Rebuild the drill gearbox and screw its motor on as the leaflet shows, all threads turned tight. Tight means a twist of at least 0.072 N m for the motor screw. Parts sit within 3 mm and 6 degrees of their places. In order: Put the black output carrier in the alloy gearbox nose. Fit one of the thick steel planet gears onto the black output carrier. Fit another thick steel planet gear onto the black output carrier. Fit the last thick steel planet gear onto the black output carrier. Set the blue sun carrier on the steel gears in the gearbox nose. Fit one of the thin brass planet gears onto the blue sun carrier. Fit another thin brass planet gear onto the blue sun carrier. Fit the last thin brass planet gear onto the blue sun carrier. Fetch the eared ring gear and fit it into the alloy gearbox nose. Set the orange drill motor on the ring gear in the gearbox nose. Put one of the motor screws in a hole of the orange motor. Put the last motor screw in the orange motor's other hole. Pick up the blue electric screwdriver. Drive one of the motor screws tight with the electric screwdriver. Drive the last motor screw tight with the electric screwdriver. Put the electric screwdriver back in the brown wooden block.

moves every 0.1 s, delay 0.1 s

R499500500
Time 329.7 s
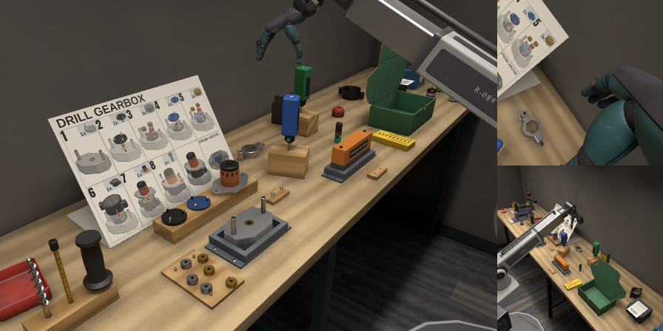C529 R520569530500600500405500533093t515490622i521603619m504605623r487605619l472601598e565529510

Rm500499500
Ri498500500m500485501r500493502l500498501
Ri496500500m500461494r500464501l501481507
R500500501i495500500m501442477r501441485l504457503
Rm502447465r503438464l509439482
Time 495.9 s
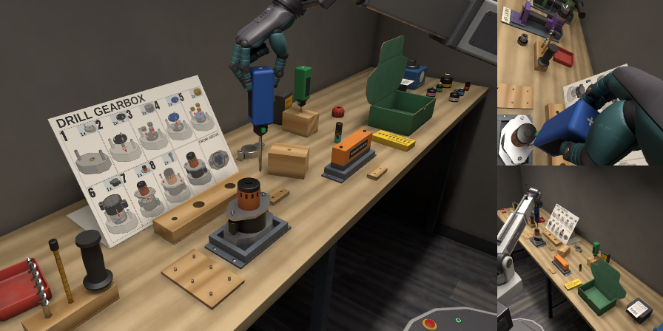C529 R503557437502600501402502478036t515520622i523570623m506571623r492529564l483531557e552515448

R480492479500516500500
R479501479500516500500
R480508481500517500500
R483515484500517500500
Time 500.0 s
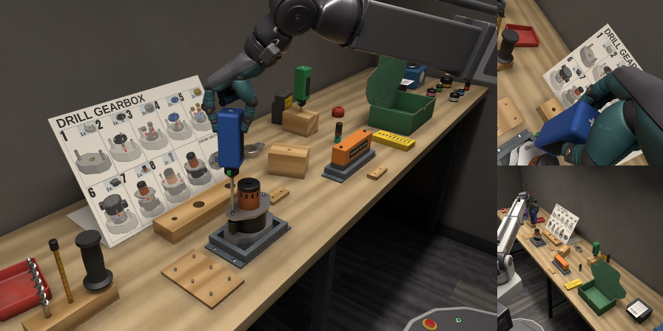C529 R489574423503600499405503531036t513520622i523570623m505571623r492529564l483531557e539528423

hold
R500506501
R500506501500501500500
hold
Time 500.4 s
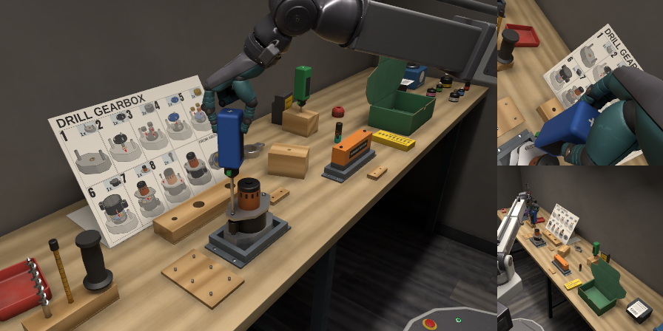C529 R489574423503600499405503531036t513520622i523570623m505571622r492529564l483531557e539528423

R500506502
hold
R499506502
R499507501
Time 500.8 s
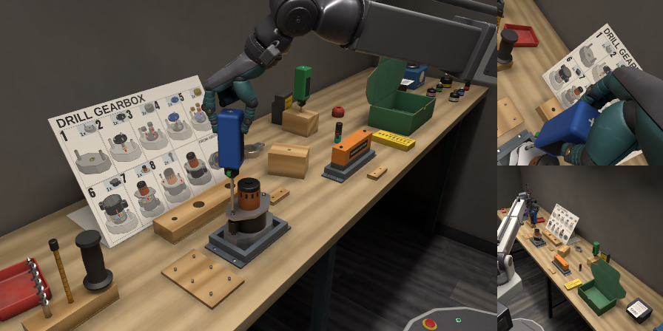C529 R489574423502600499405502531036t513520622i523570623m505571622r492529564l483531557e540528423

Rt507540483
hold
R500506502500501499500
hold
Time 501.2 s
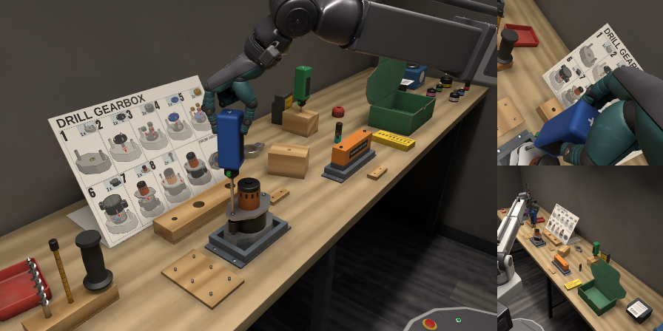C529 R489574423502600499405502531036t514519622i523570623m505570622r492529564l483531557e539529423

hold
R500506501
hold
R499507502
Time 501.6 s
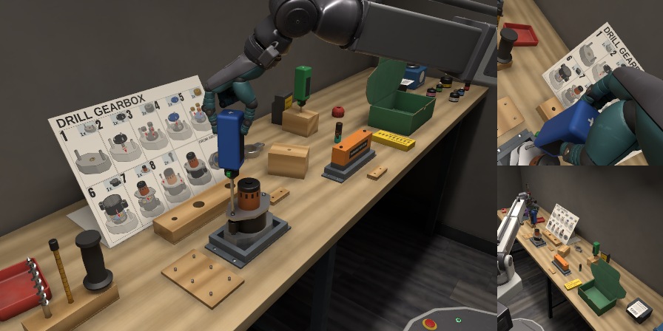C529 R490574423503600499405503532036t514519622i523570623m505570622r492529564l483531557e539529422

hold
hold
R500506501
hold
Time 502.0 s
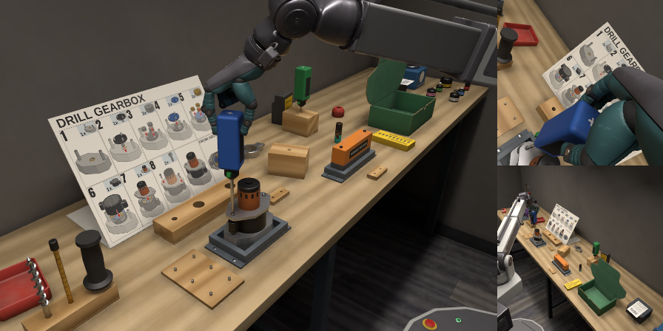C529 R489575423503600499405503532036t513519622i523569623m505570622r492529564l483531557e539529423

R500506502500501500500
hold
R499499501500500500500
Rt515542483i497482494
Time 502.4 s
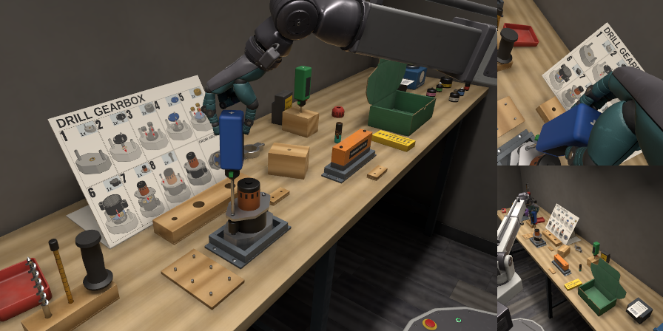C529 R489575423502600499405502532035t506519621i524566623m506571622r492529564l483531557e540529422

hold
Rt522543482i497485495m499478491
hold
hold
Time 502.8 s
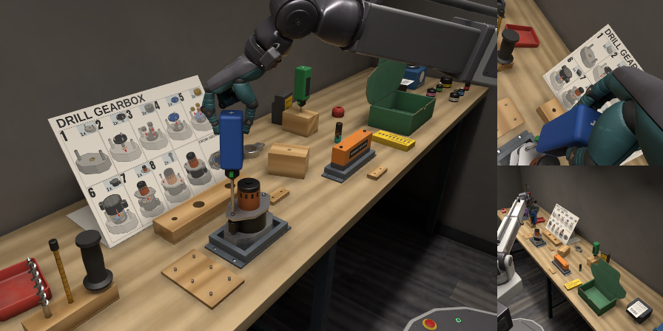C529 R489575423502600500405502531035t508518622i523567622m507571622r492529564l483531557e540529423

R499500501500501499500
Rt513543482i498480495
R500499501500499500500
R500498501500493500500
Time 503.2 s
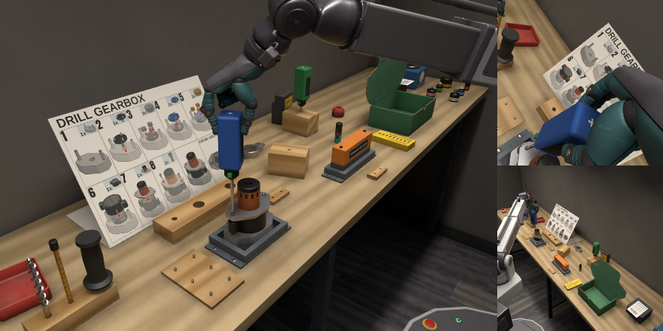C529 R489575423503600500405503530036t513519622i523569623m508571622r492529564l483531557e539529423

R499497501500487500500
R499497501500485500500
R500497501500486500500i498477493
hold
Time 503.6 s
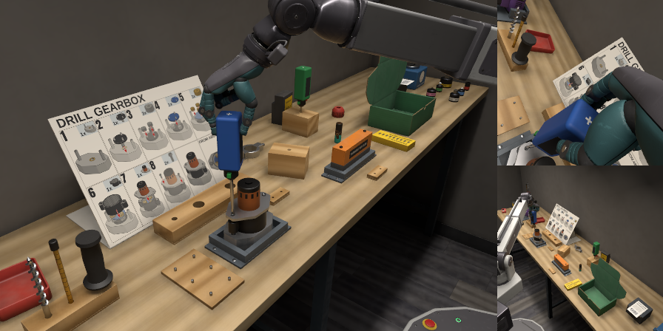C529 R489574423503600500401503512036t520519622i523570623m507570622r492529564l483531557e540528426

R500497501499498501500t503541482m498481492
hold
hold
R500497501500497500500t501541482
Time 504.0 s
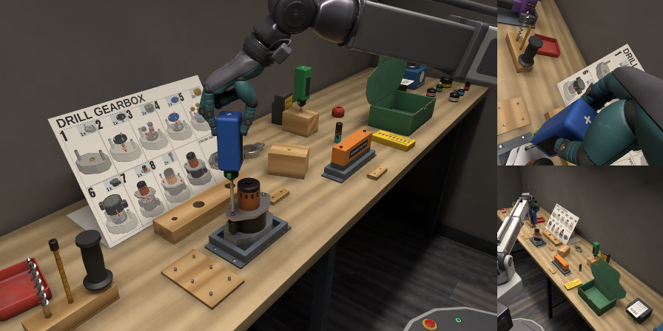C529 R489574423502600500400502507035t522519622i523570623m506569622r492529564l483531557e540529428

R500497501500493500500
Rt500541482
R500499501500498500500
Rt499541482
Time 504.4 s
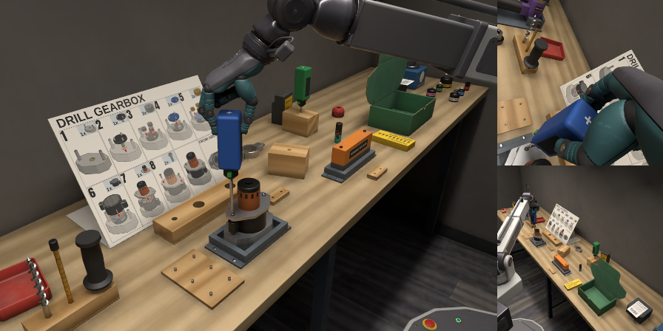C529 R489574423502600500400502501035t521519622i523570623m506569622r492529564l483531557e540528429

R500499502
Rt499541483i498477494
hold
R500498501
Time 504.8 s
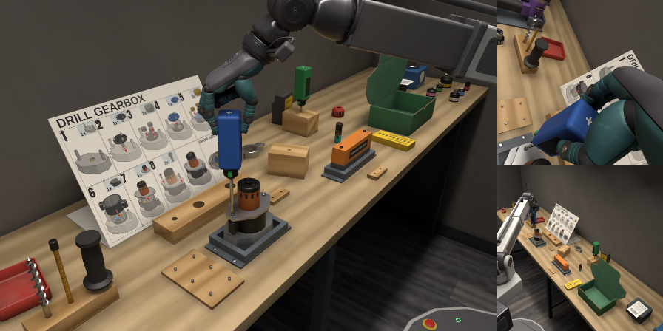C529 R489574423502600501400502500036t518519622i523570623m506570623r492529564l483531557e540528430

R500495501
R501491503t501541483
R501489514
R500490527500502500500
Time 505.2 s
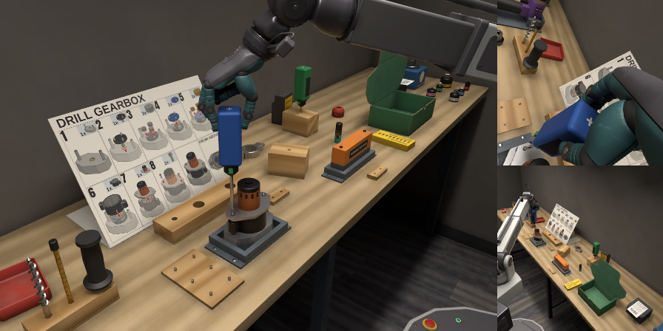C529 R489572424502600501400502500036t515519622i523570623m506570623r492529564l483531557e540527430

R500493539499503500500
R501496547500503500500
R501498551500503500500
R501499552500504500500
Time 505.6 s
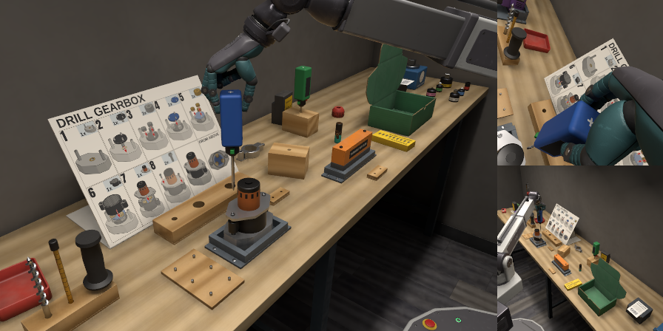C529 R489570441502600500400502504036t513519622i523569623m506570623r492529564l483531557e540525442

R503500552500504500500
R506500552501504500500
R510500551501504500500
R515500549500503499500
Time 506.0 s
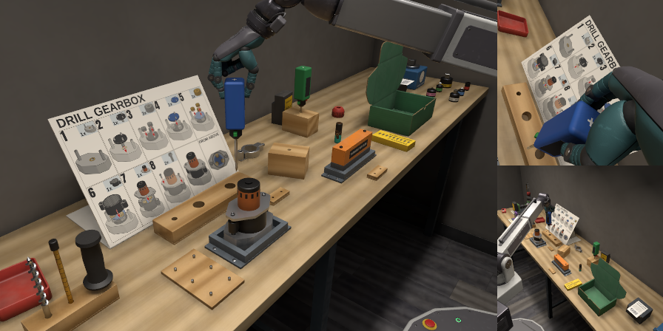C529 R492570466502600500401502511036t513519622i523569623m506571623r492529564l483531557e543525463

R521500547500503499500
R526500545501504500500
R531500542501504500500t506541483i497479494
R534500539500504500500
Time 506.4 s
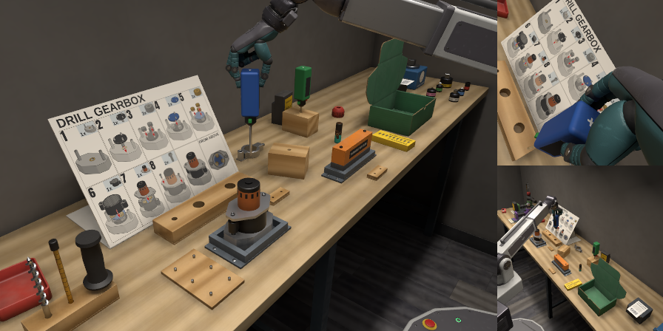C529 R501570483502600500401502515036t513519622i523569623m506571623r492529564l483531557e550526475

R536501536500504500500
R536501535501503499500
R534502532501503499500
R530503529500503500500
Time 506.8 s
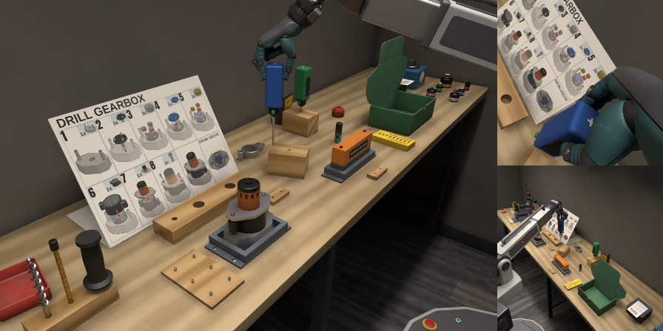C529 R518571500502600500402502521036t514519622i522570623m506570623r492529564l483531557e567527489

R525505524500503500500
R520506519
R511509512500501499500
R504510505
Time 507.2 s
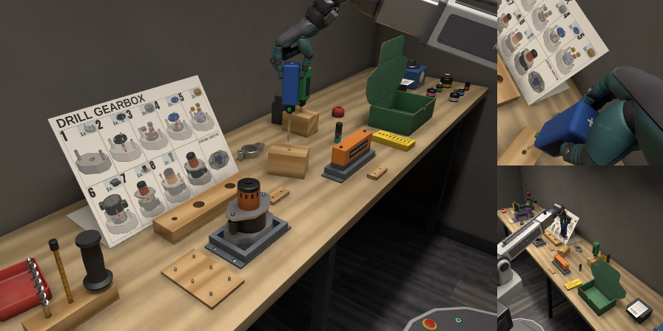C529 R527574507502600500403502523036t514519622i522570623m506570623r492529564l483531557e575529494

R500506502
R500501501
hold
hold
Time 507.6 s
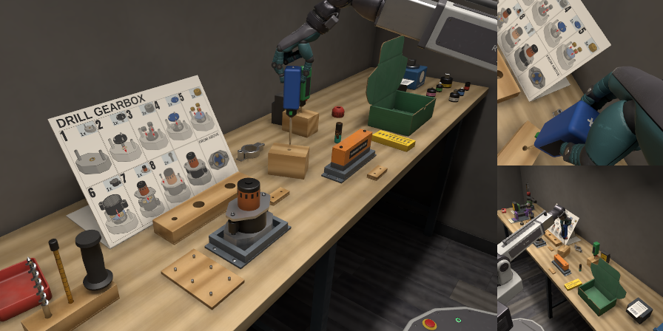C529 R527576508503600500403503524036t514519622i522570623m506570623r492529564l483531557e575531495

R499499500
R499501499
R499503499
R499505499
R499505499
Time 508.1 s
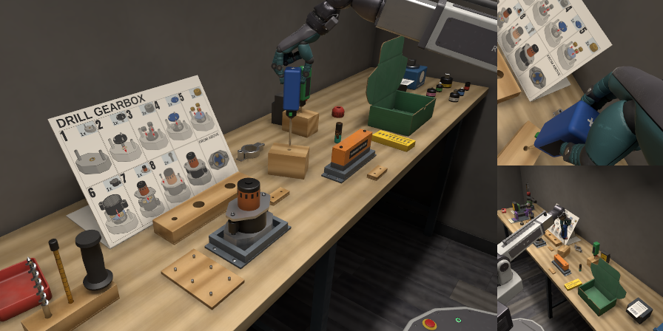C529 R527577507503600500403503524036t514519622i522570623m506570623r492529564l483531557e575532494

R500505500
R500505501
R500504501
R499504500
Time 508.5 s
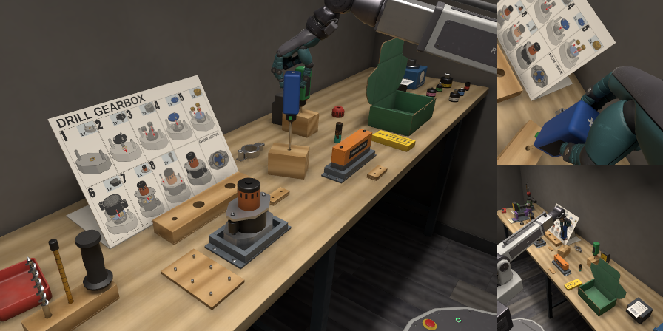C529 R527580507503600500403503524036t514519622i522570623m506570623r492529564l483531557e575534494

hold
R500501501
hold
R500499501
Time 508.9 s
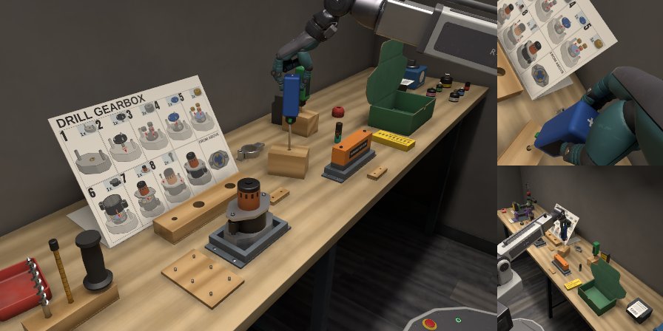C529 R527581507503600500403503524036t514519622i522570623m506570623r492529564l483531557e575536494

hold
R500507500
R499517501
R499524501
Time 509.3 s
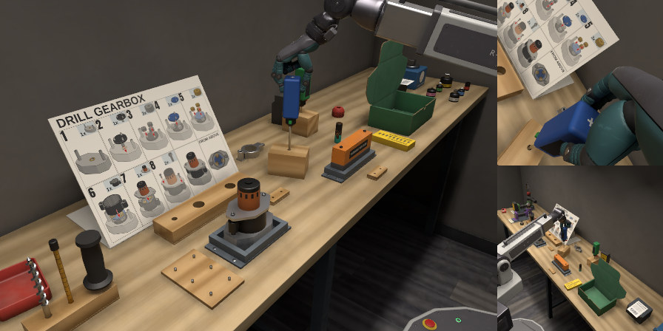C529 R527585507503600500403503524036t514519622i522570623m506570623r492529564l483531557e575539494

R499524501
R500520501t504541482i499479494
R500513501
R500506501
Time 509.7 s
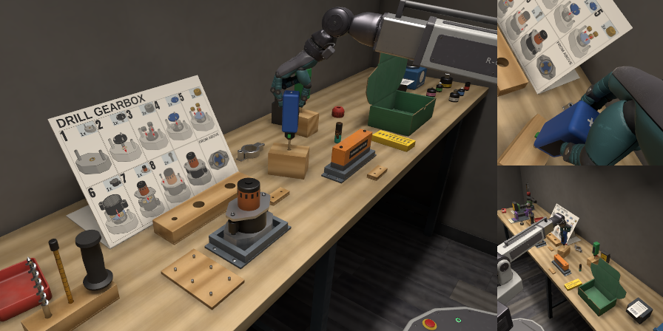C529 R527594507503600500403503524036t514519622i522570623m506570623r492529564l483531557e575545494

R500501500
hold
hold
R500500501t504536486i499482495m499482493
Rt501516497i500493499m500492498r500500499
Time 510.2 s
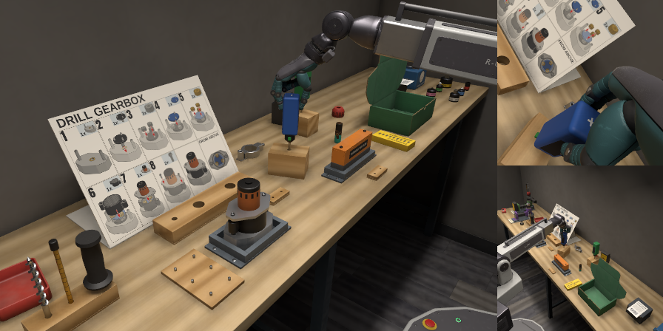C529 R527595507503600500403503524036t513519622i523570623m506571623r492529564l483531557e576547494

R499499501t500499500i500501500m500501500r500499500l500499500
Rr499500500l499500500
Ri499501500m500501500r500501500l500501500
Rt500500499r500501500l500501500
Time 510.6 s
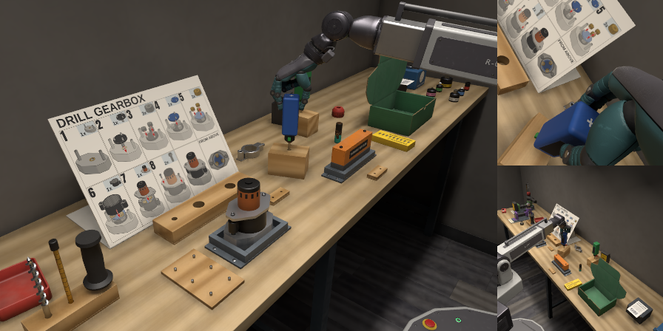C529 R527595507503600500403503524040t513517622i523571623m506572623r492528564l482530556e575547494

Rt500499500i500502500m500502500l501500500
Rt501495499i500506499m500506499r500500502l501499503
Rt501494500i501509500m500509500r499500507l500500505
Rt501497500r499501506l500501507
Rt501500500m500503500l500500507
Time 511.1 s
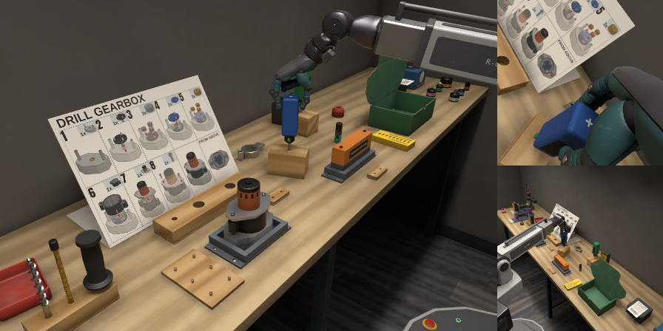C529 R527594507503600500403503524049t514513622i523577623m506578623r492529567l483530559e575546494

Rt501502500r500501503l500501508
R500499500r500501503
R500492500r500501503l500501506
R500482500r500501503l500501502
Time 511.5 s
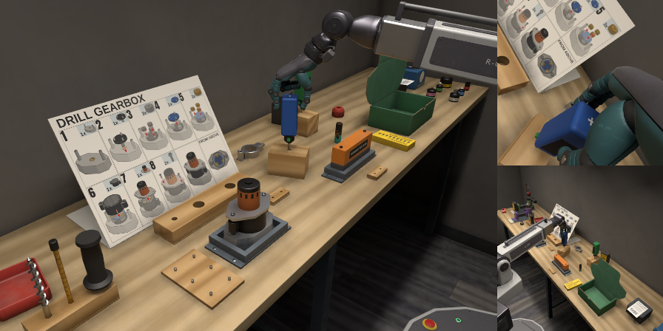C529 R527594507503600500403503524053t515513622i523581623m506581623r492531574l482531567e575546494

R503471498l500501502
R508464494r500500502l500501502
R513465489
R517471486
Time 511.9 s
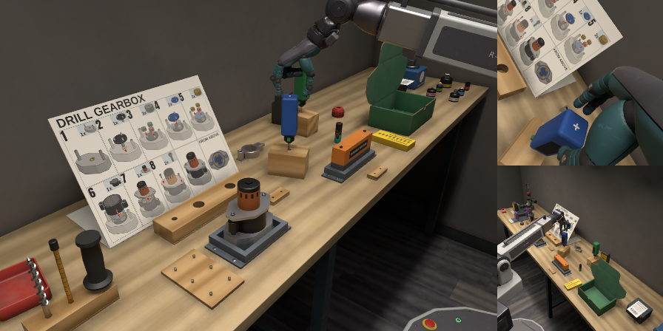C529 R529583506503600500403503524052t515514622i523581623m506581623r492532577l482532569e577537493

R517479486
R514485488
R508492493
hold
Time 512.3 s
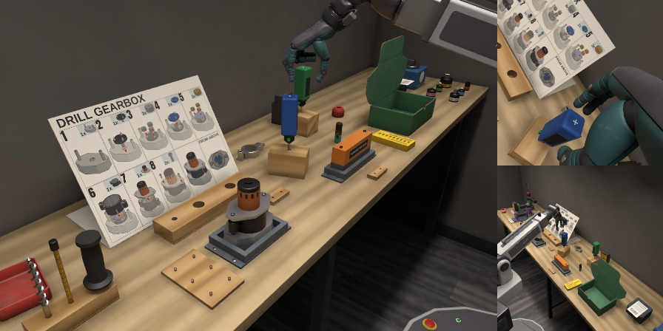C529 R536573499502600500403502524052t515514622i523581623m506581623r492531578l482532570e584529487

hold
hold
hold
hold
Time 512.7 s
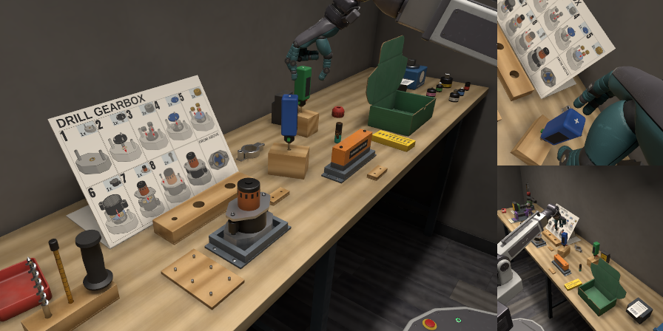C529 R536572499503600500403503524052t515514622i523581623m506581623r492531578l482532570e584528487

hold
hold
hold
hold
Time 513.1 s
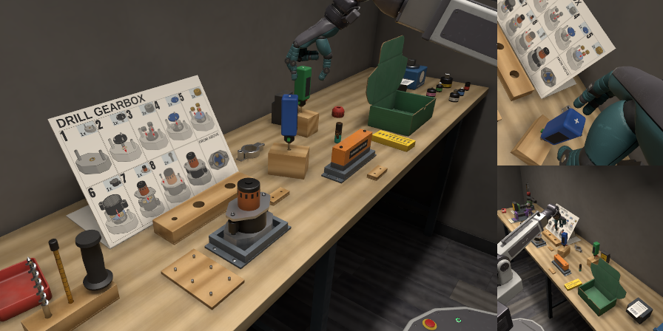C529 R536572499503600500403503524052t515514622i523581623m506581623r492531578l482532570e584529487

hold
hold
hold
hold
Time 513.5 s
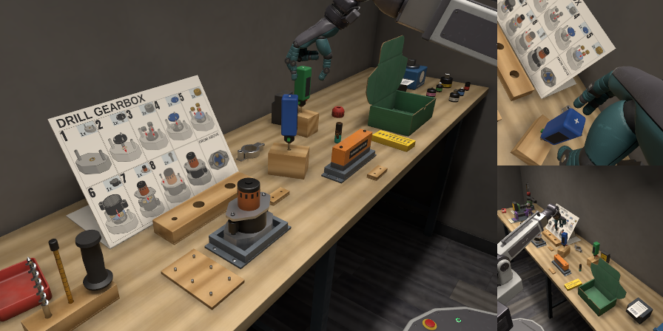C529 R536572499503600500403503524052t515514622i523581623m506581623r492531578l482532570e584529487

done
